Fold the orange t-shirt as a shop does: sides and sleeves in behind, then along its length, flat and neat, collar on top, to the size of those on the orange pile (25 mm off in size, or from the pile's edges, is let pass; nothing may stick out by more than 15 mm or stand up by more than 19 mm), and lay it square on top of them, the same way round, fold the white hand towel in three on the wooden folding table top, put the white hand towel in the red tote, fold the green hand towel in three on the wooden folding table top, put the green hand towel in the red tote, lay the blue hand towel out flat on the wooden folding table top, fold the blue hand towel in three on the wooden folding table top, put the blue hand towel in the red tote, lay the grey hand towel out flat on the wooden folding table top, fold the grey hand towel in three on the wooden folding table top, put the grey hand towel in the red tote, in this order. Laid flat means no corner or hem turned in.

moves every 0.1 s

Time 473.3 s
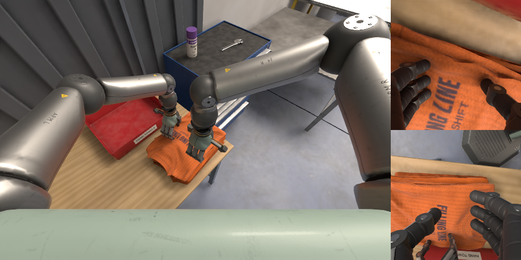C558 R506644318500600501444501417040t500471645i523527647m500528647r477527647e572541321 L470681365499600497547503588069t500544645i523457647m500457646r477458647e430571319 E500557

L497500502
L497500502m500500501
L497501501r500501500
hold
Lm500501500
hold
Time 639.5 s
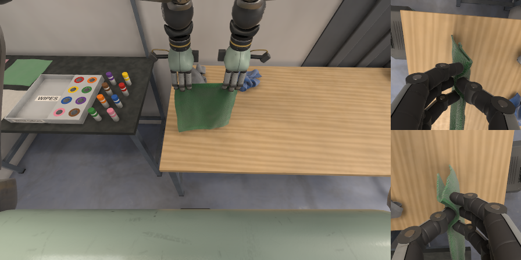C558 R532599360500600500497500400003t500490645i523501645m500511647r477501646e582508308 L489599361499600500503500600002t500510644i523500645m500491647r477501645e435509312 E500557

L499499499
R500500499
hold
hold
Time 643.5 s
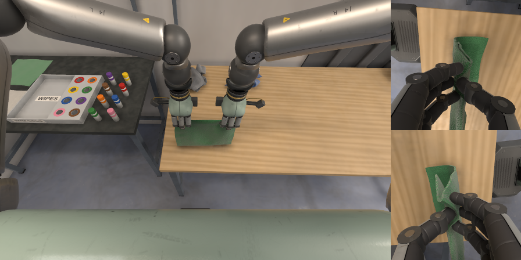C558 R531624335500600500497500400003t500490645i523501645m500511647r477500646e592518309 L488624336500600500503500600001t500510644i523500644m500491647r477501645e424520316 E500557

R499515483 L499515484
R499514484 L499514484
R500514484 L499514483
R500514484 L499514483e501507502
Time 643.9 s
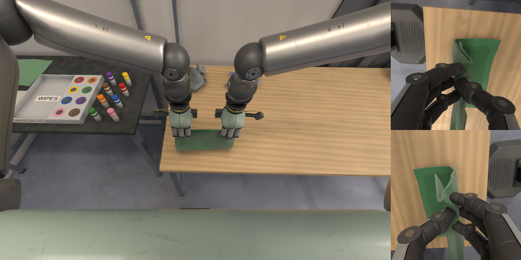C558 R531630329500600500497500400003t500490645i523501645m500511647r477500646e593522310 L488630331500600500503500600001t500510644i523500644m500491647r477501645e424524317 E500557

R499514484 L499513484e501506502
R499511486 L499510487
R500507490 L499508490
R500504494
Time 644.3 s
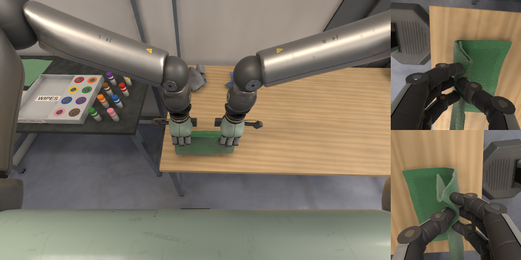C558 R531636324500600500497500400003t500490645i523501645m500511647r477500646e593525311 L488636325500600500503500600001t500510644i523500644m500491647r477501645e424527318 E500557

R500501498 L500501498
hold
hold
L499499499
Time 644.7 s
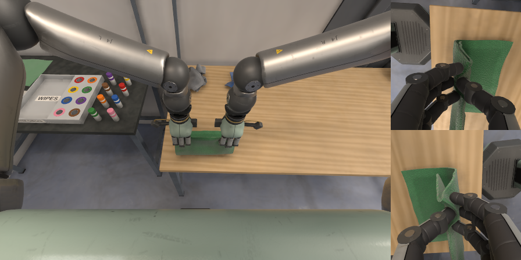C558 R531636324500600500497500400003t500490645i523501645m500511647r477500646e593526311 L488636325500600500503500600001t500510644i523500644m500491647r477501645e424527318 E500557

hold
hold
R499499500 L498499499
hold
L499499499
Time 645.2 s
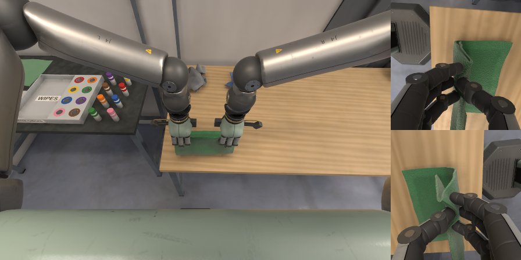C558 R531636324500600500497500400003t500490645i523501645m500511647r477500646e592526312 L488636325500600500503500600001t500510644i523500644m500491647r477501645e424527318 E500557

hold
hold
hold
hold
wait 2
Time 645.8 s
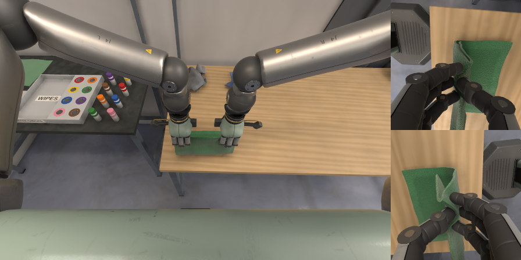C558 R531636324500600500497500400003t500490645i523501645m500511647r477500646e592526312 L488636325500600500503500600001t500510644i523500644m500491647r477501645e424527318 E500557

hold
R500503502499500500500 L500502502
R501507505498500500500 L500506506499500500500
R501510510497500500500 L501510510497500500500
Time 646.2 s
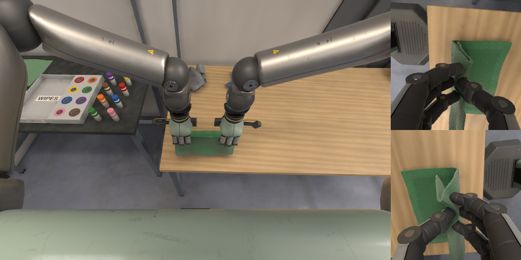C558 R531637325500600498497498400003t500490645i523501645m500511647r477500646e592527312 L488637327500600499503501600001t500510644i523500644m500491647r477501645e424528319 E500557

R501512513497500500500 L501513513496500500500
R500515514496500500500 L500515514496500500500
R500515514496500501500 L500515514496500500500
R500515513495500501500 L500514513495500500500
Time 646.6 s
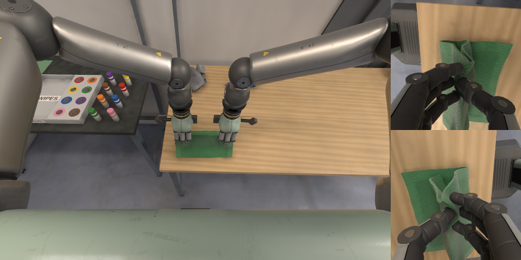C558 R531644332499600491497491400003t500491645i523501645m500511647r477500646e590532314 L488644333500600492503508600001t500510644i523500644m500491647r477501645e427533320 E500557

R501514513495500500500e488508506 L501514513495500500500
R500514513496500500500 L500515513495500500500
R500514514496500500500 L500515513496500500500
R500515513495501500500 L500514513496500500500
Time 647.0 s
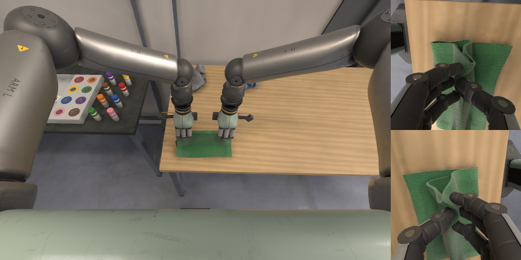C558 R531651338499599484497484401003t500491644i523501645m500511648r477500646e585536317 L489651339500599484503516599001t500510644i523500644m500491647r477501645e432539321 E500557

R500515513495500500500 L500514513495500500500
R501515513496500500500 L500515514495500500500
R501515513496500500500e485518506 L500515514496500500500
R500514513495500500500e484524506 L500515513495500500500
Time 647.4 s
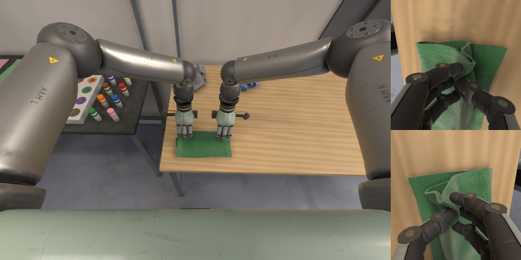C558 R532657343499597477497477403003t500491644i523501645m500511648r477500646e578543319 L489657345499597477503523597001t500510644i523500644m500491647r477501645e439545322 E500557

R500515513494500500500 L500515513495500500500
R501516513494500500500 L499516513495500500500
R501514513495500500500 L499515513495500500500e530527498
R500512510496500500500e476522502 L499512509495500501500e531526495
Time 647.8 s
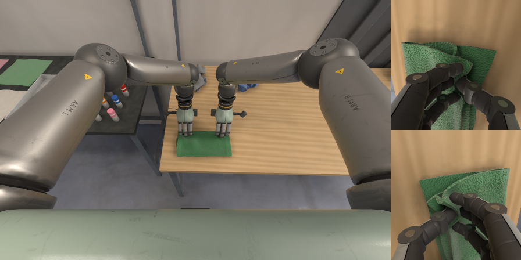C558 R532665350499595467497467406003t500491644i523501645m500512648r477500646e569552321 L489665351499595468503532595001t500510644i523500644m500491647r477501645e450554322 E500557

R500509506497500500500e481521501 L500509506497500501500
Re489512501 L500504503499500500500
R500500500
R500500499 L499499498
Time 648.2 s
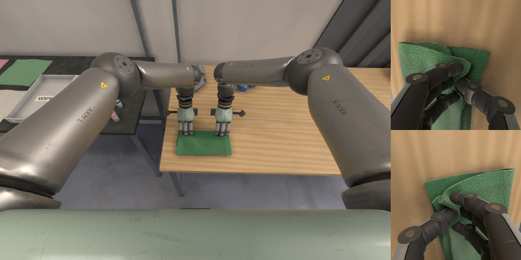C558 R532666351499594466497466406003t500491644i523501645m500512648r477500646e565557321 L489666353499594466503534594001t500510644i523500644m500491647r477501645e456558321 E500557

L499500498
hold
R500499498 L499499498
R500495495501500500500 L498496494501500500500
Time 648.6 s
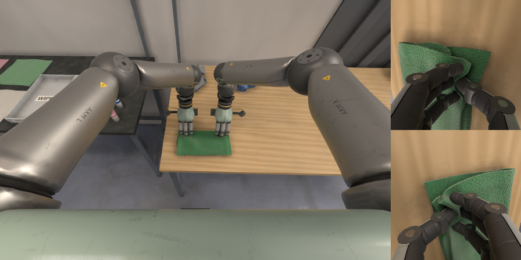C558 R532666351499594466497466406003t500491644i523501645m500512648r477500646e565556321 L489666353499594466503534594001t500510644i523501644m500491647r477501645e456558321 E500557

R500490491503500499500 L498490490503500500500
R499483486505500499500 L498483485505500500500
R499477482507500500500 L499478481507499500500
R499475480507500500500 L499475480506499500500
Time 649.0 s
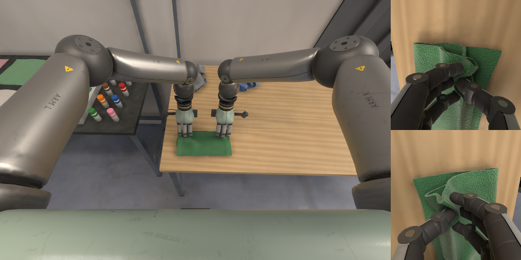C558 R532659345499597474497474403003t500491644i523501645m500512648r477500646e576550320 L489659346499597474503526597001t500510644i523501644m500491647r477501645e443550322 E500557

R499476480505500500500 L499475480505500500500
R500477481503500500500 L499477481504500500500
R500478481503500500500 L499478480503500500500
R499478481503500500500 L499478480503500500500
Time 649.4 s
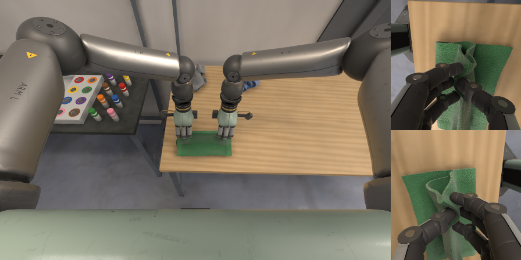C558 R531649337499598480497480402003t500491644i523501645m500512648r477500646e585543317 L488649338499598480503520598001t500510644i523501644m500491647r477501645e433543322 E500557

R499477480503500500500 L499477480503500500500
R499477480503500499500 L499477480503500499500
R499478480503500499500 L498478480502500500500
R499479479502500500500 L498480479502500500500
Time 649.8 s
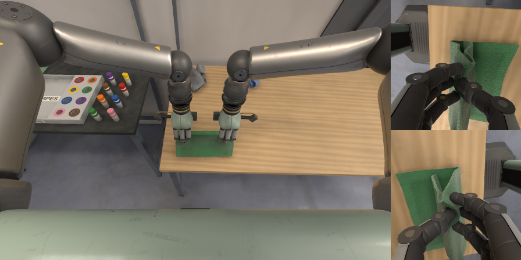C558 R531640329500599485497485401003t500491644i523501645m500512648r477500646e591538315 L488639330499599484503516599001t500510644i523501644m500491647r477501645e426537320 E500557

R500482478e509488494 L499483478
R500492477499500500500 L500491477499500500500
R499501477497500500500 L499500477497500500500
R499506481496500500500 L499506481496500500500
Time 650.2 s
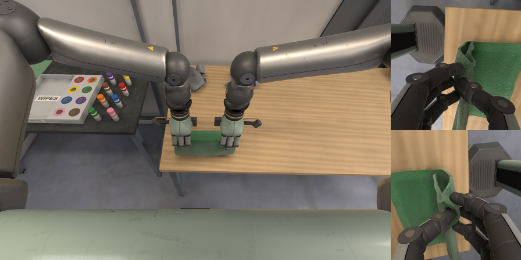C558 R531636321500599484497484401003t500491644i523501645m500512648r477500646e594535313 L488636322500599484503516599001t500510644i523501644m500491647r477501645e422535320 E500557

R499508486496500500500 L499508486496500500500
L499505492
R500501497
hold
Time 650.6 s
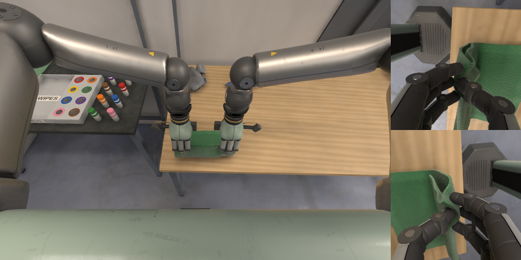C558 R531639317500598480497480402003t500491644i523501645m500512648r477500646e594537313 L488639318500598480503520598001t500510644i523501644m500491647r477501645e422537320 E500557

hold
hold
hold
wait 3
L500499500
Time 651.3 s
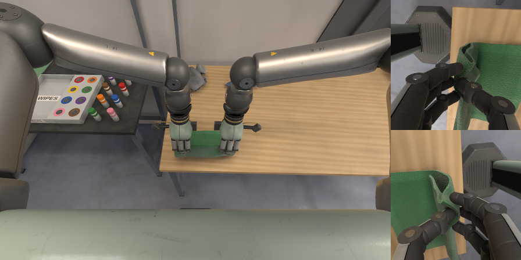C558 R531639317500598480497480402003t500491644i523501645m500512648r477500646e595537313 L488639318500598480503520598001t500510644i523501644m500491647r477501645e422537320 E500557

R500500503 L500501504
R500502509501500500500 L500502509501500500500
R500503515 L500504515
R501505519501501500500 L500505519501500500500
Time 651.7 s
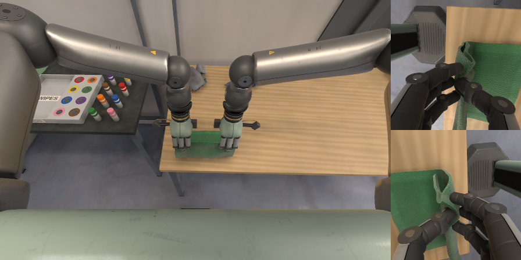C558 R531639320500598481497481402003t500491644i523501645m500512648r477500646e593537314 L488639322500598481503519598001t500510644i523501644m500491647r477501645e423537320 E500557

R501508520 L500508520
R501510519500500500500 L500510519500500500500e512502502
R501512518499500500500 L500513518499500500500e513504503
R500513517498500500500 L500513517498500500500e515510503
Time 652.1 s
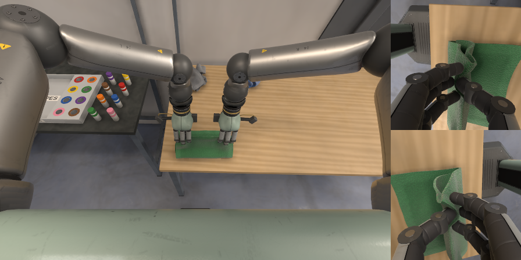C558 R531644330500598480497480402003t500491644i523501645m500512648r477500646e590540315 L488644332499598480503520598001t500510644i523501644m500491647r477501645e428538321 E500557

R500515517498500500500 L500515517498500500500
R500515517498500500500 L500515516498500500500
R501514516 L500514516498500500500
R501514516499500500500 L500514517498500500500
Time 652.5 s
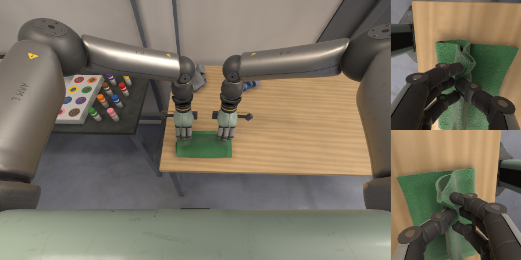C558 R531651338499597476497476403003t500491644i523501645m500512648r477500646e585544317 L489651339499597476503524597001t500510644i523501644m500491647r477501645e434544322 E500557

R500514516498500500500 L500515517498500500500
R500515517497500500500 L500515517498500500500
R500515517497500500500 L500515516498500500500
R500516516497500500500 L500516515497500500500
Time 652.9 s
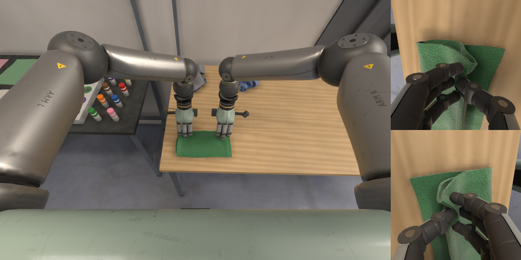C558 R531658345499596472497472404003t500491644i523501645m500512648r477500646e577549320 L489658347499596472503528596001t500510644i523501644m500491647r477501645e442550322 E500557

R501516515497500500500 L499517515496500501500
R501515514496500500500 L499516515496500501500
R501512512497500500500 L500513512497500500500
R500509508498500500500 L500508508498500500500
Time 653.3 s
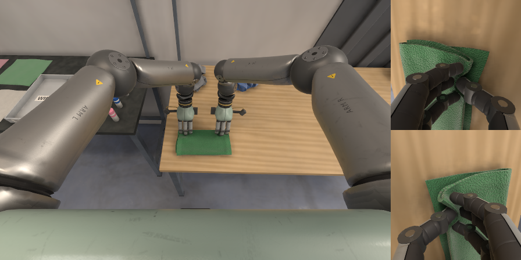C558 R532665352499594466497466406003t500491644i523501645m500512648r477500646e565556321 L489665353499594466503534594001t500510644i523501644m500491647r477501645e455558320 E500557

R500504503 L499503503
L499500500
hold
L499499498
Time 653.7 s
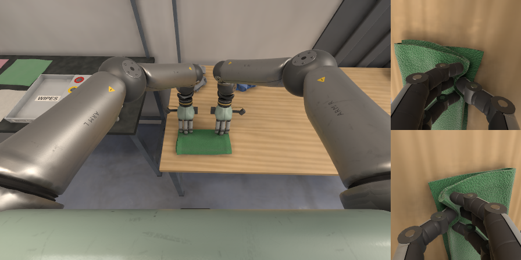C558 R532666353499594465497465406003t500491644i523501645m500512648r477500646e563558321 L489666355499594465503535594001t500510644i523501644m500491647r477501645e459560320 E500557

Rt500509496i500498499r500497499 Lm500507498
R499498500501500500500t500500499i500507501m500499498r500506501 L498498498501500500500t500500499i500492502m500499499r500493501
R499496501503500500500t500484501i500517502m500513500r500520502 L498496499503499499500t500516501i500478503m500485500r500479502
R499494501503500500500t500473501i500530501m500521499r500532501 L499495499503499499500t500526501i500467502m500480500r500468501
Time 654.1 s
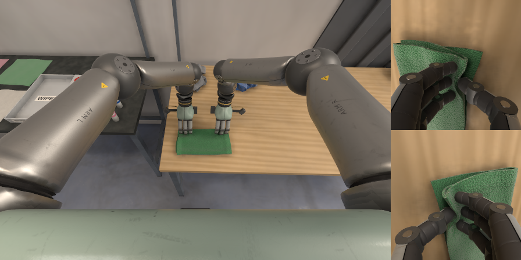C558 R532665354499595468497468405016t500485645i523512647m500518647r477511647e564557321 L489665355499595468502532595015t500516644i523488647m500483647r477489647e456559320 E500557

R499494501503500500500t500474501i500524501m500521500r500525500 L500494500503500500500t500525501m500482500r500475500
R500495502504500500500i500519500m500514499r500518499 L500494501504500500500i500482499m500485499r500481499
R501495502504500500500r500510499 L500494502504500500500r500490500
R500493503504500500500 L499494503504500500500m500494500
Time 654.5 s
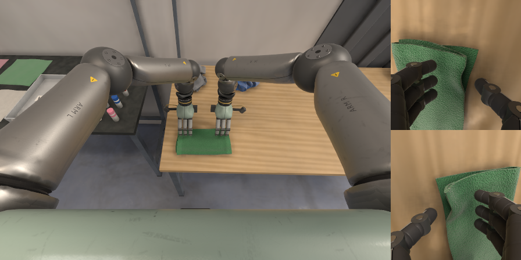C558 R532663355499596473497473404054t500464645i523534647m500535647r477534647e567554321 L489663357499596473503527596053t500536645i523465646m500466646r477466647e452556321 E500557

R500492504504500500500 L500493503505500500500
R500492504506500500500r500501500 L499492504506500500500
R499491504507500500500 L499490504506500499500
R500487504507500500500 L500487504507500499500
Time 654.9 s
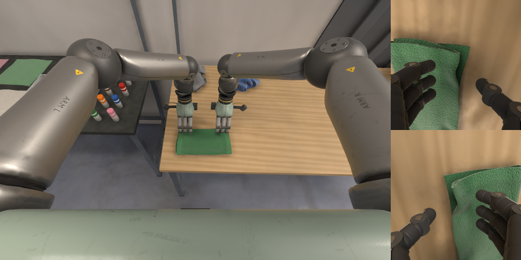C558 R532660358499598482497482402056t500463645i523535647m500536646r477536647e572551321 L489660359500598481503519598055t500537645i523464646m500464647r477465647e447552322 E500557

R500484504507500500500 L500484504507500500500
R500482502507500500500 L500481502507500500500
R500479501507500500500e509482497 L500480500507500500500
R500477498507500500500e511482496 L499478498507500500500
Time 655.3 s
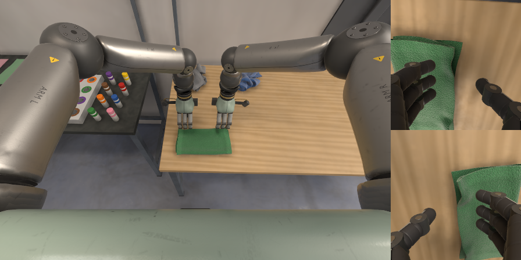C558 R532651360499600492497492400056t500463645i523535647m500536646r477536647e578543319 L489651361500600492503508600055t500537645i523464646m500464647r477465647e440545322 E500557

R500477496506500499500 L499477496507500500500
R499479494506500500500 L499478494506500499500
R500482494505500500500 L499482493504500499500
R500489495 L499489496502500500500
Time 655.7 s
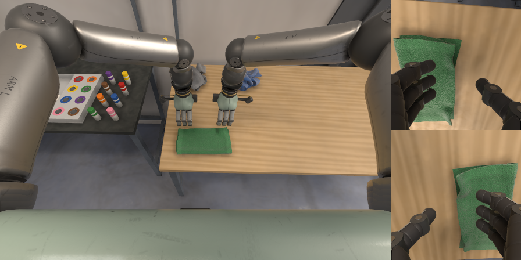C558 R532642358500600501497501400056t500463645i523535647m500536646r477536647e584537317 L489642359500600500503500600055t500537645i523464646m500464647r477465647e433538321 E500557

hold
hold
L500500499
hold
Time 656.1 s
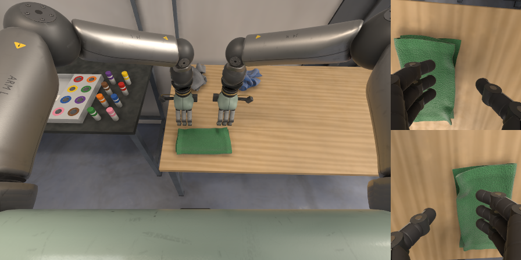C558 R532642358500600500497500400056t500463645i523535647m500536646r477536647e584536317 L489642359500600500503500600055t500537645i523464646m500464647r477465647e433537321 E500557

hold
L500499498
hold
R499499499
hold
L500499498
